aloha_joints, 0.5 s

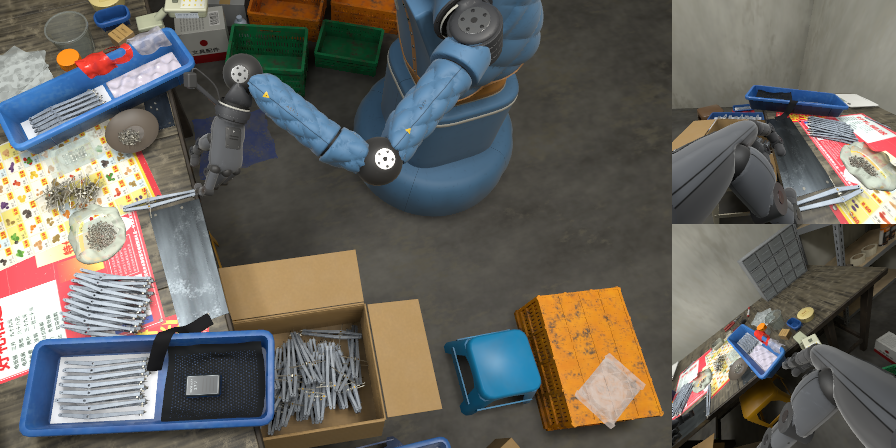R joints 126 40 -69 136 -110 90 -15, 552 -54 928, 36 79 -50, 71 -58 -40, 96, tips 17 -13 122, 29 106 124, 6 107 125, -18 107 121. L joints 95 37 -57 93 20 -110 134, 777 332 805, 67 -2 -74, 1 -100 4, 26, tips 17 -16 110, 27 -74 108, 6 -43 75, -13 -40 66. Torso joints 68. Camera 688 880 1706, -14 -38 -92, -95 32 1
[1.664, 0.641, -0.988, 1.630, 0.355, -1.912, 2.343, 0.27, 0.017, -0.016, 0.110, 0.027, -0.074, 0.108, 0.006, -0.043, 0.075, -0.013, -0.040, 0.066, 2.207, 0.698, -1.203, 2.368, -1.928, 1.568, -0.258, 1.00, 0.017, -0.013, 0.122, 0.029, 0.106, 0.124, 0.006, 0.107, 0.125, -0.018, 0.107, 0.121, 0.068]

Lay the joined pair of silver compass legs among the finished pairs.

[1.702, 0.442, -1.027, 1.237, 0.292, -1.758, 2.337, 0.27, 0.017, -0.017, 0.107, 0.027, -0.075, 0.109, 0.006, -0.044, 0.075, -0.013, -0.040, 0.067, 2.205, 0.700, -1.203, 2.370, -1.928, 1.567, -0.258, 1.00, 0.017, -0.013, 0.122, 0.029, 0.106, 0.124, 0.006, 0.107, 0.125, -0.018, 0.107, 0.121, 0.068]
